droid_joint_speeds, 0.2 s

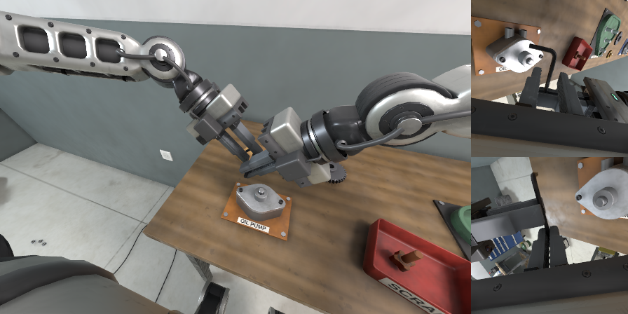R joints 123 29 -115 125 -63 24 82, 318 68 981, 0 71 -71, 0 -71 -71, 4. L joints 126 57 -121 124 -44 43 45, 355 76 987, 0 -71 -71, 0 -71 71, 25. Torso joints 332. Base. Head 19 44. Camera 118 26 1209, 68 23 -70, 32 -95 0

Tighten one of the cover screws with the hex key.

[0.00, 0.00, 0.00, 0.00, 0.00, 0.00, 0.00, 1.00, 0.08, 0.14, 0.05, -0.02, 0.07, 0.20, -0.04, 0.78, 0.000, 0.000, 0.000, 0.00, 0.00, 0.00]
